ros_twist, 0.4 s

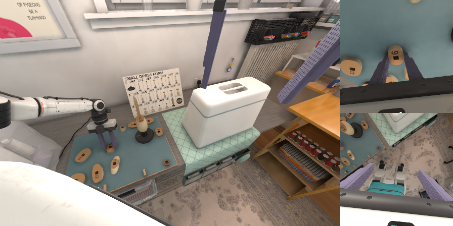R 370 -36 516, 0 0 -100, 0 -100 0, 128. L 333 468 29, -32 -19 -93, 51 -86 0, 41. Base. Camera 146 29 632, 67 25 -70, 35 -94 0

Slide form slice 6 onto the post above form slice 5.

right_twist: {linear: {x: 0.000, y: 0.000, z: 0.000}, angular: {x: 0.00, y: 0.00, z: 0.00}}
right_gripper: {position: 0.128}
left_twist: {linear: {x: 0.017, y: -0.002, z: 0.092}, angular: {x: 0.00, y: 0.01, z: -0.22}}
left_gripper: {position: 0.037}
cmd_vel: {linear: {x: 0.000, y: 0.000}, angular: {z: 0.000}}
